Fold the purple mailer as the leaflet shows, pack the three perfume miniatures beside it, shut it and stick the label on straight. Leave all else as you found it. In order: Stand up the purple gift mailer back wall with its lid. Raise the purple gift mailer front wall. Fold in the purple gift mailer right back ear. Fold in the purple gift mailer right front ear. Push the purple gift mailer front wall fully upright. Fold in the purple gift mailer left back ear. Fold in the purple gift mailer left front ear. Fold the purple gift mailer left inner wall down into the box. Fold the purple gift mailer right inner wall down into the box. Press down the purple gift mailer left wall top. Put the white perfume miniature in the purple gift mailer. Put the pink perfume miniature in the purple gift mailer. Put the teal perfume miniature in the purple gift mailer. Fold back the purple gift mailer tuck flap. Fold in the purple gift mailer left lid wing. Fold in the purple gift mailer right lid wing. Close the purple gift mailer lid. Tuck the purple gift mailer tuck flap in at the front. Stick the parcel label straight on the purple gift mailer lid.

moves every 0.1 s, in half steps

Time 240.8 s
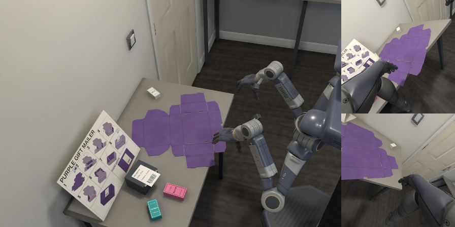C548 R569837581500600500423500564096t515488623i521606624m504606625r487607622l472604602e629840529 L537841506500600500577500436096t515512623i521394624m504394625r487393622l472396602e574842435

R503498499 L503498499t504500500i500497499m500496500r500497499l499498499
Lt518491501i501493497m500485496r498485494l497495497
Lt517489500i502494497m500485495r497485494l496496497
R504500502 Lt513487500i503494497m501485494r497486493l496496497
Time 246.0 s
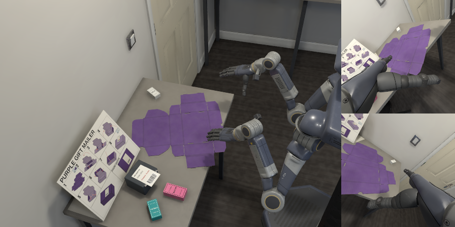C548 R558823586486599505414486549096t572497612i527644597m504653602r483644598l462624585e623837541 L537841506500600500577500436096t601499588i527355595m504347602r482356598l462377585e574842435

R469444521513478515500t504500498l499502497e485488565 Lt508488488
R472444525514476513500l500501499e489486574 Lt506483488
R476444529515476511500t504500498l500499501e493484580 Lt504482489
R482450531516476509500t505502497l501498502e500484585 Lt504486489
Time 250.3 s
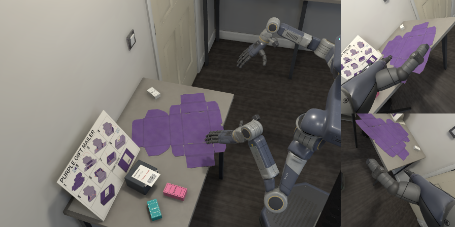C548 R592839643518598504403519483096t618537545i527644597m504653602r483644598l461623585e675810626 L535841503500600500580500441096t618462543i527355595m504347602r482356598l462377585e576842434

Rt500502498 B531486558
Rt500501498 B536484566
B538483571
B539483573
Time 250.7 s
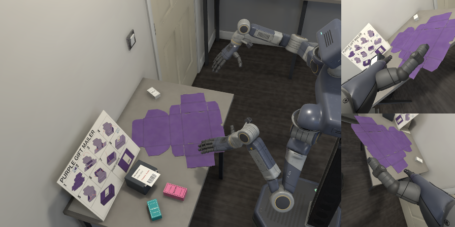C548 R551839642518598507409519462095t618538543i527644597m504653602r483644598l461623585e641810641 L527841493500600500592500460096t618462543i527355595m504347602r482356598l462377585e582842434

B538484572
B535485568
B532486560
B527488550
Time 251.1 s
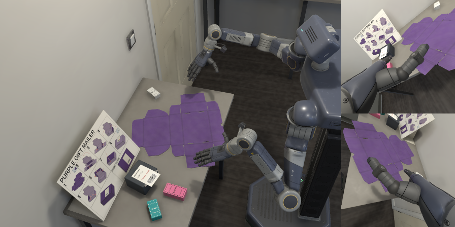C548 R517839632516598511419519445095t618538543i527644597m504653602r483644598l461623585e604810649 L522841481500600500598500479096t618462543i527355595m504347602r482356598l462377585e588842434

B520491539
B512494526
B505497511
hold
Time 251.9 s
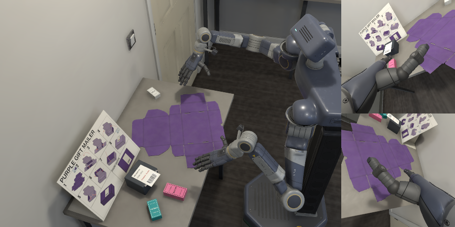C548 R507839627515598512422519440095t618538543i527644597m504653602r483644598l461623585e589810650 L522841477500600500599500485096t618462543i527355595m504347602r482356598l462377585e591842435

hold
hold
hold
R503502499 L503502499
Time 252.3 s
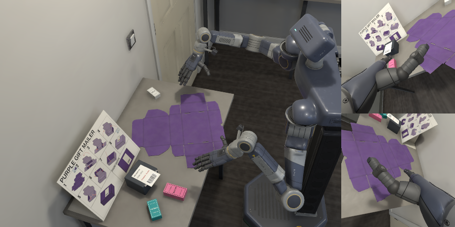C548 R507839627515598512422519440095t618538543i527644597m504653602r483644598l461623585e589810650 L522841477500600500599500485096t618462543i527355595m504347602r482356598l462377585e591842435

R501514498e496516498 L500516500e498514499
R501530498e496530498 L500530500e496530498
R502534501e498536499 L503534499e495536498
R502524501e498526499 L503526499e496528498
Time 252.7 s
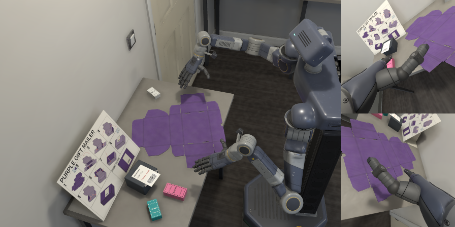C548 R507846627515598512422519440095t618538543i527644597m504653602r483644598l461623585e589815650 L522847477500600500599500485096t618462543i527355595m504347602r482356598l462377585e591848435

R503510499
hold
hold
hold
hold
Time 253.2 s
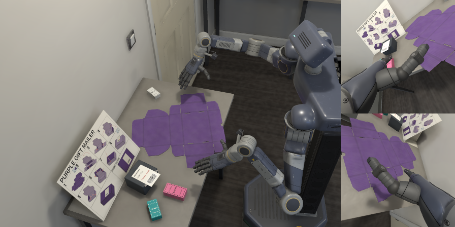C548 R507846627515598512422519440095t618538543i527644597m504653602r483644598l461623585e589817650 L522848477500600500599500485096t618462543i527355595m504347602r482356598l462377585e591849435

R487536499 L484516526498512495500
R475572498 L466532553496522489500
R469588495 L459540565496526489500
R472580494 L460540567496528489500
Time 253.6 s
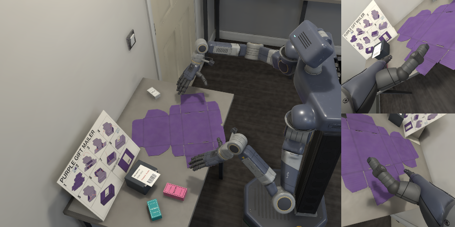C548 R502859627515598512422519440095t618538543i527644597m504653602r483644598l461623585e587822647 L516854486506600497596493472096t618462543i527355595m504347602r482356598l462377585e582847436

R486548496 L462538566496528489500
L465536565496528489500
L466536564496528489500
L467534560498526490500e442478523
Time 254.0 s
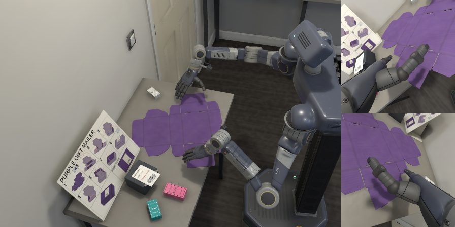C548 R500865626515598512422519440095t618538543i527644597m504653602r483644598l461623585e586824645 L508861498513599492588484455096t618462543i527355595m504347602r482356598l462377585e568843440

R503500499500502500500e498494504 L480520537498516495500
L493506512
R503496499
hold
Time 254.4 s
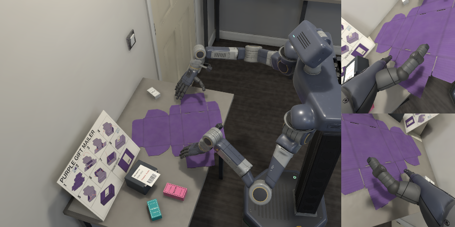C548 R500865626515598512422519441095t618538543i527644597m504653602r483644598l461623585e586824646 L504865505516598489582480447096t618462543i527355595m504347602r482356598l462377585e563841442

hold
hold
L501500498
L502500496
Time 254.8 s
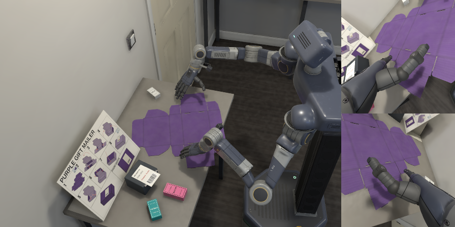C548 R500865626515598512422519441095t618538543i527644597m504653602r483644598l461623585e586824646 L504865505516598489583481447096t618462543i527355595m504347602r482356598l462377585e563841442

hold
hold
hold
R506524496 L505524502
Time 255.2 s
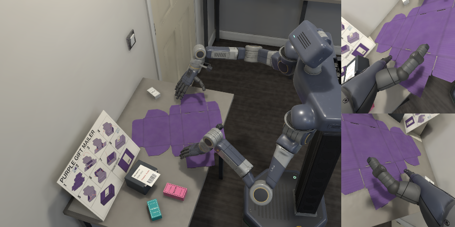C548 R500865626515598512422519441095t618538543i527644597m504653602r483644598l461623585e586824646 L504866505516598489583481447096t618462543i527355595m504347602r482356598l462377585e563842441

R509548495500498500500 L510548507
R509546495 L509546504
R505530498 L505532502502500501500
R503516497 L504516500
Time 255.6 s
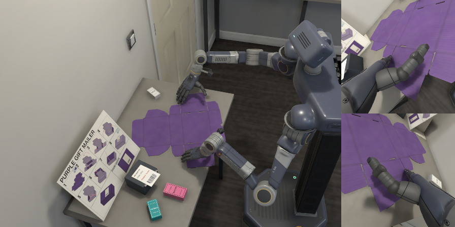C548 R501874626515598512422519440095t618538543i527644597m504653602r483644598l461623585e588828644 L506874506516598490583481447096t618462543i527355595m504347602r482356598l462377585e568846443

hold
Lm500500501
L500500500m500502503
hold
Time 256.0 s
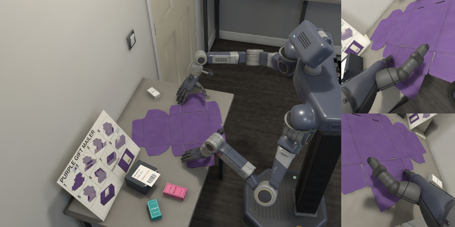C548 R501875626515598512422519440095t618538543i527644597m504653602r483644598l461623585e588829644 L506875506516598490583482447096t618462543i527355595m504347602r482356598l462377585e569847443

R505502498500502500500
R512504497 L503502499m501501502
R528504495500506500500m501499500 L503504499m501501501
R547502492501510498500m502498502 L502504496498502499500m501501500
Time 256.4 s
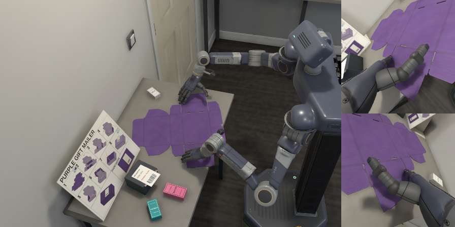C548 R505875625515598511420518443096t618538543i527644597m504655600r483644598l461623585e591831644 L506875506515598490583482447096t618462543i527355595m505347602r482356598l462377585e569847443

R556500487501512498500m503496504e549516508 L501504494499508497500m501498496
R556500487501514498500m503495506e550516506 L500502489499512497500m501499498
R554500486501514498500m503494507e547518503 L500502489500516500500m501500500
R554502486499512497500m502495506 L500500489500516500500m501502504
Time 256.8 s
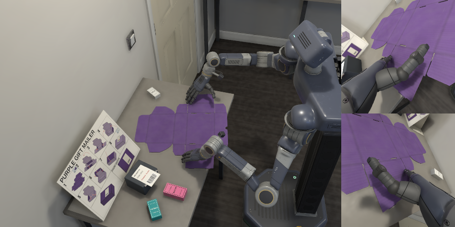C548 R517875622515598509414518452095t618538543i527644597m505653602r483644598l461623585e603835645 L505876504514598489577482439096t618462543i527355595m504345599r482356598l462377585e570846442

R554502486499512497500m501495506 L500500489498516499500m501504506
R555502485501512498500 L500500489498516499500m501506507
R555502485502512496500m500496505 L500500491501516498500m502508509
R555502485502512496500m499497504 L501500492501514498500m503507508
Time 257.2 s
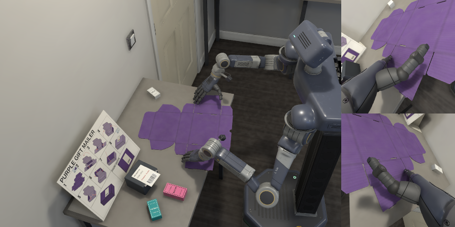C548 R527875619516598507410517459095t618538543i527644597m505653603r483644598l461623585e614841643 L505875502513598488571482432096t618462543i527355595m504346602r482356598l462377585e570845440

R554502482500512496500m498497503 L503502493498514499500
R554502482500512496500m499499501e541514487 L503502493496516498500m503503502
R554502482502512496500m500505494e543512486 L502502495497516497500m504498497
R556504483502512496500m503505494e543514482 L502504496499516497500m504497495
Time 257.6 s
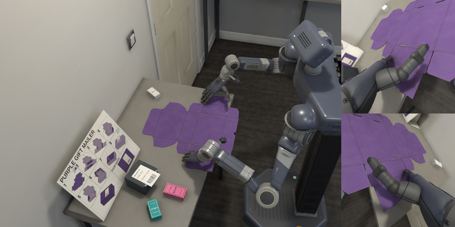C548 R539875615517598506406518469096t618538543i527644597m502655600r483644598l461623585e624845640 L505875500511598486562482424096t618462543i527355595m505346601r482356598l462377585e569844439

R554502482499512497500m504505494 L502502496499516497500m503498497
R547500481499510497500m506504493 L502500496498516499500m503500500
R530498487501506498500m507504493 Lm502503504
Rm505504493 L502500501m501505506
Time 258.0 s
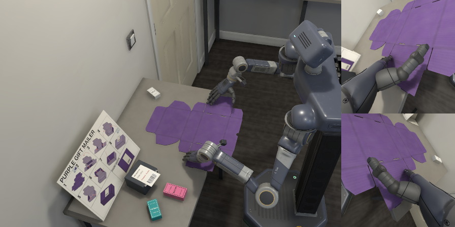C548 R547875612518598504405518476096t618538543i527644597m509658595r483644598l461623585e632848635 L504875500510598485556482419096t618462543i527355595m506345600r482356598l462377585e569843439

Rm500503495 Lm499506508
Rm496500500 Lm498506507
R502500501m495498503 Lm497507508
Rm497498503 L503502499499500497500m497505506
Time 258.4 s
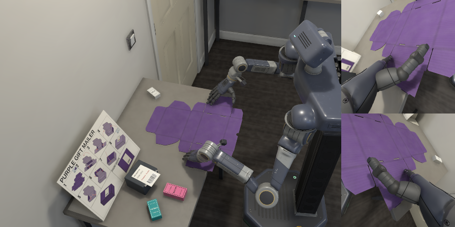C548 R547875612518598505405519476096t618538543i527644597m506658596r483644598l461623585e632848635 L504875500510598485555482419096t618462543i527355595m504347603r482356598l462377585e569843439

R507500499m496500500 L503504497m498504504e495494496
R513500495m495501498 L504504495m499499499
R518500493m495502496 L507502494m500496494
R520500494m497503494 Lm501496494
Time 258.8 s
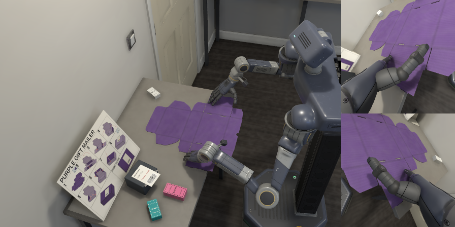C548 R550875611518598505405519476096t618538543i527644597m500658596r483644598l461623585e634848634 L505875500510598485555482419096t618462543i527355595m503344600r482356598l462377585e569843438

R516500494m501504493 L505500498m503496494
Rm506504493 Lm504496494
Rm505501498 Lm505496494
Rm502499502 Lm503496493
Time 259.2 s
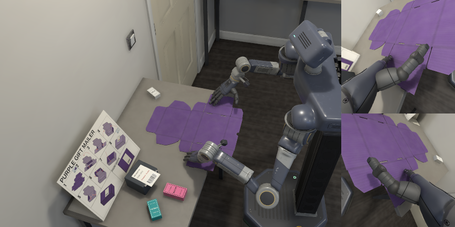C548 R551875611518598505405519476096t618538543i527644597m505659595r483644598l461623585e636849633 L505876500511598485555481419096t618462543i527355595m507342596r482356598l462377585e569843438

Rm500498503 Lm500496493
R502490501m499499501 Lm497496494
R498474504m499498502 Lm497499499
R487472514500498500500m499496504 Lm498502503
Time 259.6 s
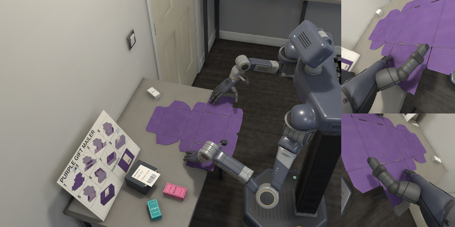C548 R550872611518598505405519475096t618538543i527644597m504657598r483644598l461623585e634848634 L506875500511598485555481419096t618462543i527355595m505340593r482356598l462377585e569843438

R475486528500496500500m500496505 Lm499505507
R468498534500496500500 Lm500504506
R469506530500496500500 Lm500504505
R480514520 Lm500504505
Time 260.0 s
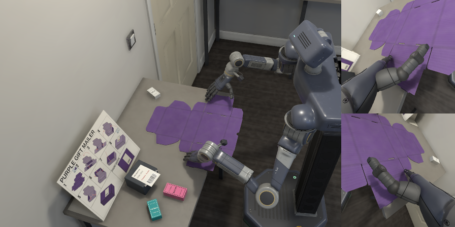C548 R544872618519598505406519472095t618538543i527644597m504653602r483644598l461623585e629845639 L505875500511598485555481419096t618462543i527355595m504344599r482356598l462377585e569843438

R494522508 Lm500503503
R502520501 Lm500503503
Lm500504504
Lm501506506
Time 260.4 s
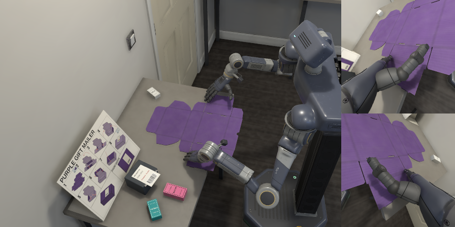C548 R543875619518598505406519472096t618538543i527644597m504654601r483644598l461623585e630846637 L506875500511598485555482419096t618462543i527355595m504346600r482356598l462377585e569843438

R501502498 Lm501507508
Rm500498503 Lm501507508
R505500498m501497503 L503502499
R513500495m501496504 L502504501m500507508
R518502493501502498500m501497503 L503504503m500506507
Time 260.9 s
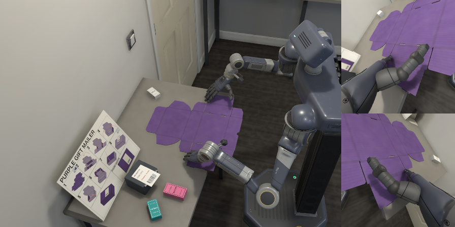C548 R544875618517598505406518473095t618538543i527644597m504654601r483644598l461623585e631847637 L505875500510598486555483419096t618462543i527355595m505347603r482356598l462377585e569843438

R521502492501504498500m501496504 L503504503m500505506
R521502492 L502504505m500503503
R518502493499502497500m501495505 L502506505m500499499
R515502496499502497500m502496505 L502506505m501496494
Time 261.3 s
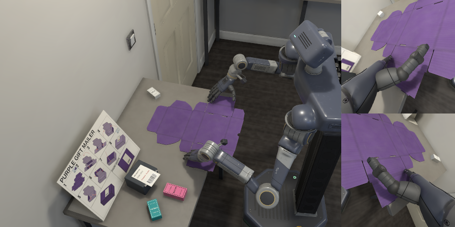C548 R548875616517598505405518475095t618538543i527644597m504653602r483644598l461623585e634848634 L505875501510599486556483419095t618462543i527355595m504348604r482356598l462377585e569843438

Lm502496494
Rm502495506 Lm502496494
Lm502495494
Rm501495506
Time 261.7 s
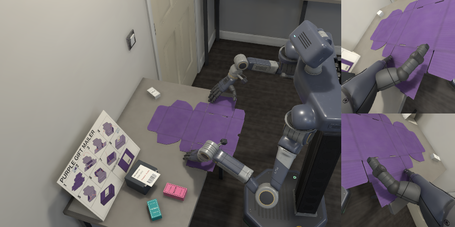C548 R549875616517598504405518475095t618538543i527644597m505654602r483644598l461623585e635849633 L505876501510598486556482419096t618462543i527355595m505344599r482356598l462377585e569843439

R500490500499498497500e491488516 L505486502498502499500m502496494
R497468503498496499500m500495506 L509458504m501498496
R480468511491486505500m500499501 L529452513501508498500m499503503
R456494520482472512500m499503496 L562470529503520497500m498506507
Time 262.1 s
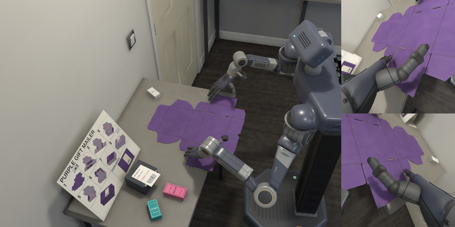C548 R547871617516599502406516470093t618538543i527644597m505649607r483644598l461623585e633846637 L508869503511598485553482417096t618462543i527355595m506341595r482356598l462377585e567841438

R441518529476464516500m499504495 L583488541506526496500m498505507
R438524532473464517500 L589496546506528496500e519516502
R436524531473464517500 L589498546506526496500m500501502e516514503
R436524531475464517500 L590500544506526496500
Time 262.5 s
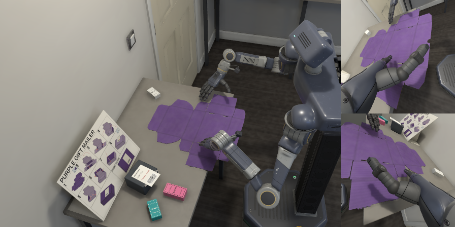C548 R533875623507599485417497444095t618538543i527644597m504653602r483644598l461623585e623844640 L526868513510599487535484408096t618462543i527355595m504346601r482356598l462377585e571844439

R439526530475464517500 L588500543507528494500
R440526528475464517500 L586498542507526494500
R444524528478468516500 L574502535504522495500
R455520524481474514500 L553512519503514497500
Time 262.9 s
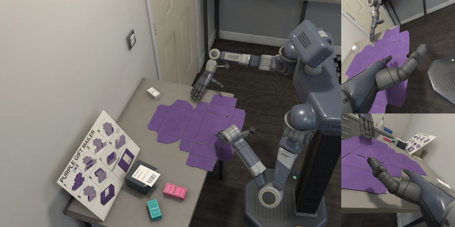C548 R520880628502595469434478428095t618538543i527644597m504653602r483644598l461623585e605840642 L542868521511599489518488402096t618462543i527355595m504346602r482356598l462377585e574849442

R463516519484478511500 L534520506503508499500
R468514514487480510500 L527522503503504499500
R479508508492488508500 L519514502
L507504499500502500500
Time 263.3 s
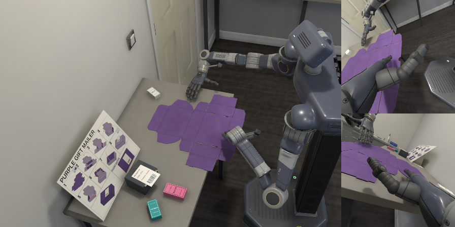C548 R511883631500591458449464422095t618538543i527644597m504653602r483644598l461623585e588833641 L550872523511599490512489401096t618462543i527355595m504346602r482356598l462377585e579852442

hold
hold
hold
hold
hold
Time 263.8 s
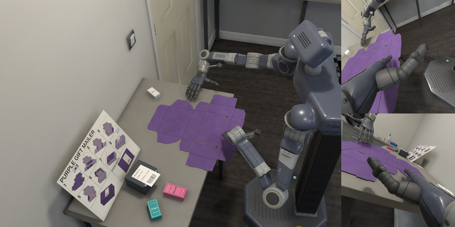C548 R511883632500591458449464422095t618538543i527644597m504653602r483644598l461623585e588833641 L550872523511599490512489401096t618462543i527355595m504346602r482356598l462377585e579851442

L501502498
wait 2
R501498498
hold
R504498500 L502504496
